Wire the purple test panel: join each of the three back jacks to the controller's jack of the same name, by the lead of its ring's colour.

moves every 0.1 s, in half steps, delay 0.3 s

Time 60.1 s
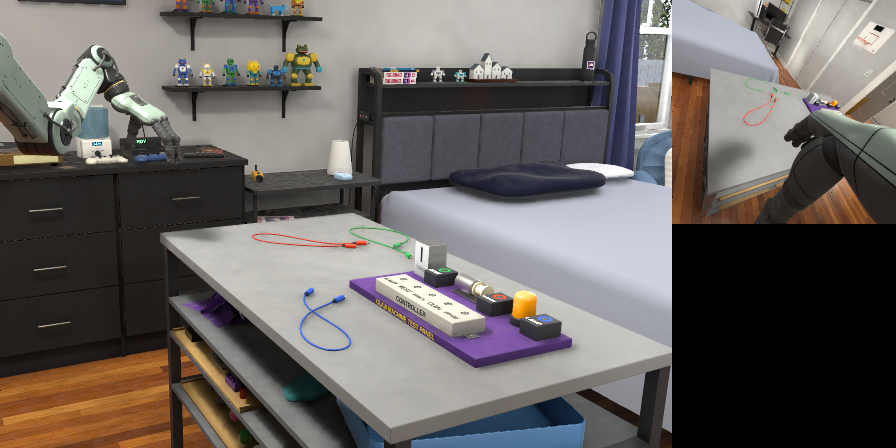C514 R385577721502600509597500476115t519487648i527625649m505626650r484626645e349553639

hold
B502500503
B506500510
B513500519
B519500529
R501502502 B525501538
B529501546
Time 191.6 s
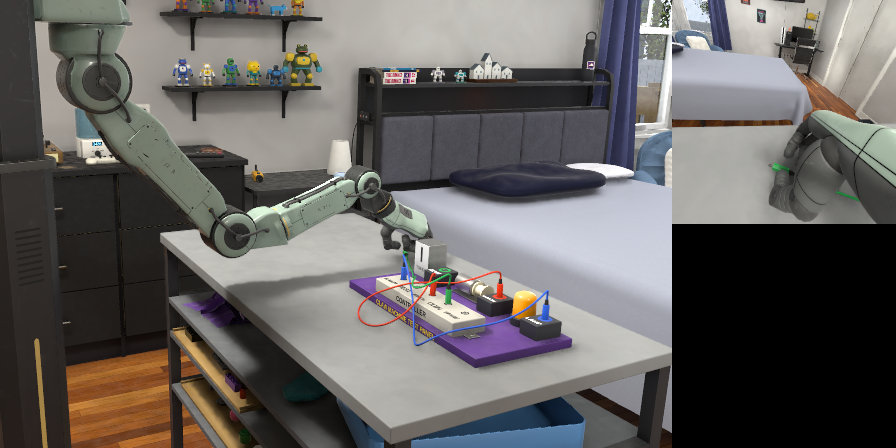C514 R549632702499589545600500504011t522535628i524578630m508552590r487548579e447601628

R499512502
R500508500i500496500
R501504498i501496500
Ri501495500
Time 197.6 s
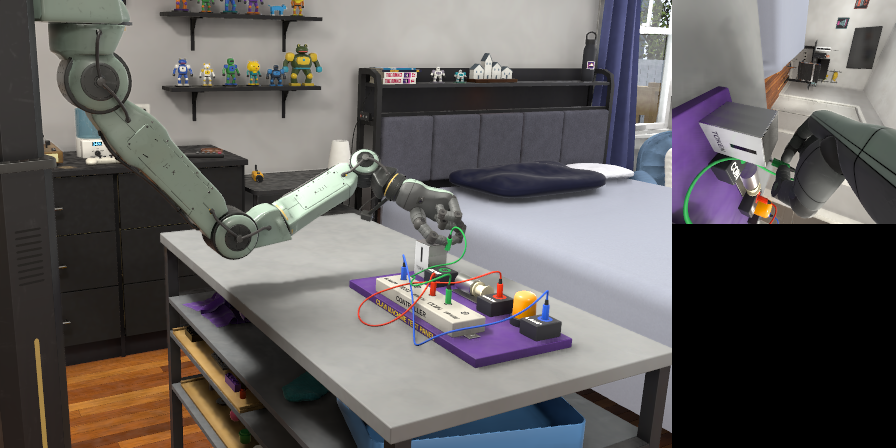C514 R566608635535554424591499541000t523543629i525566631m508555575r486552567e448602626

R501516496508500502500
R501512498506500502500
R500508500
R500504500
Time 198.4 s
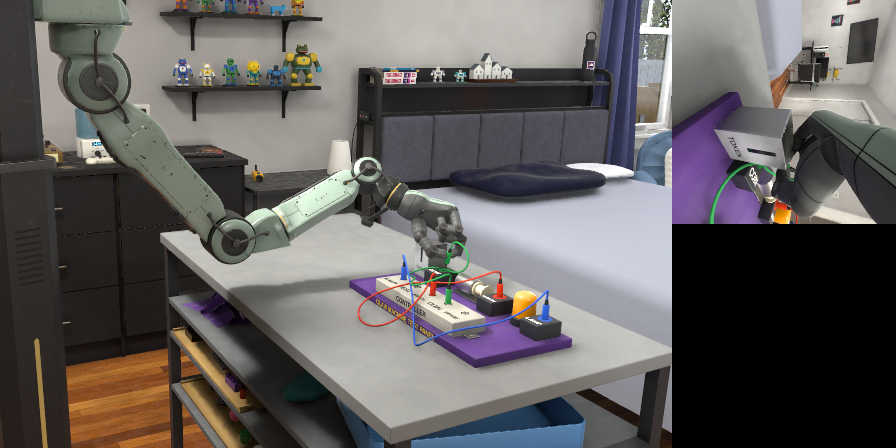C514 R567615634534563430591497541000t523543629i525566631m508555575r486552567e447603623

R501500498
R499502498501498498500
R499506498
R500508500
R500508500
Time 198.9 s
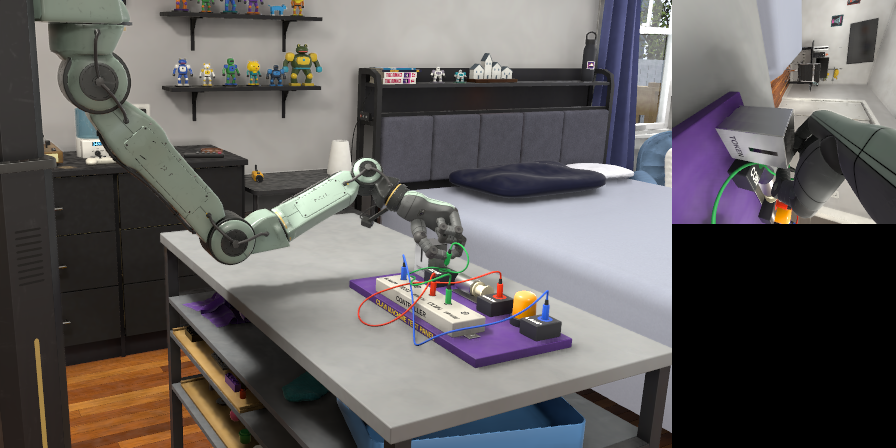C514 R566615633534563430591497541000t523543629i525566631m508555575r486552567e447603623

R500508500
R500506500
R500506500
R499504504t501508496r500499501
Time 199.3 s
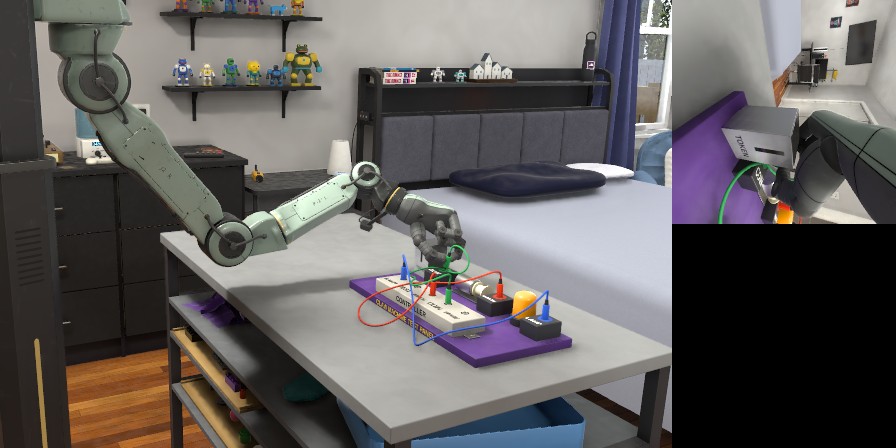C514 R566617633535563430591496542000t523543629i525566631m508555575r486552567e446604622

R498504506t502509495i502491495
R496504507t502511495i502490495
R495504509t502512494i502488493
R495506509t502514493i502487492
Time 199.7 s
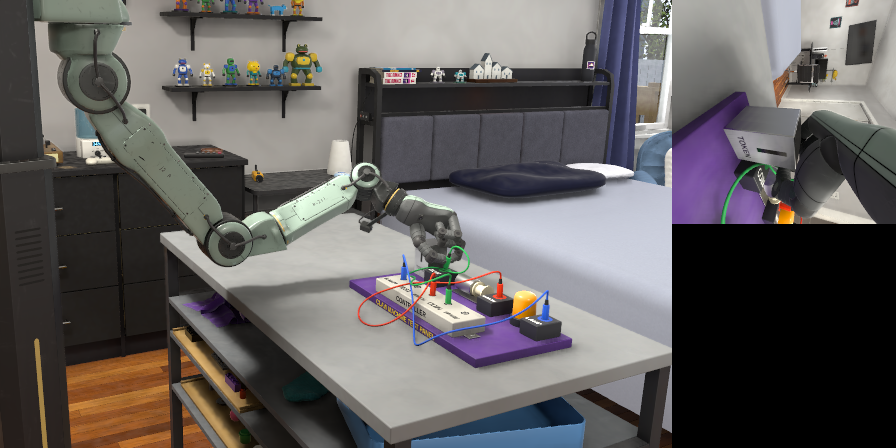C514 R566617634535563430591496542000t522543629i525566631m508555575r486552567e446604622

R495506509t503515492i503486491
hold
hold
hold
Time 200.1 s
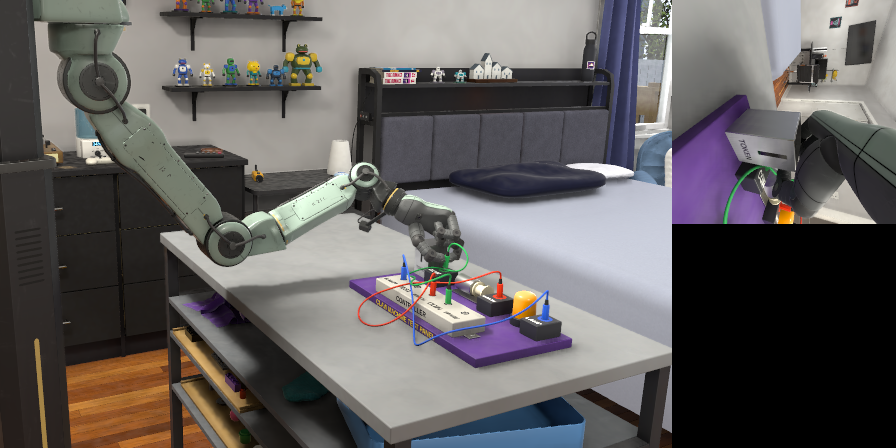C514 R566617635535562430591496542000t522543629i525567631m508555575r486551568e446604623

hold
hold
hold
hold
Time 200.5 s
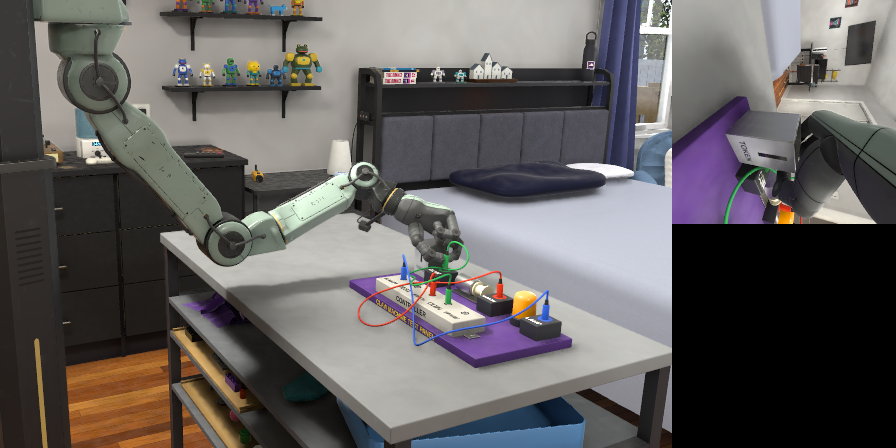C514 R565617635535563430591496542000t522543629i525567631m508555575r486551568e446604623

hold
R497508503
R495510503
R495512503
R495514503
hold
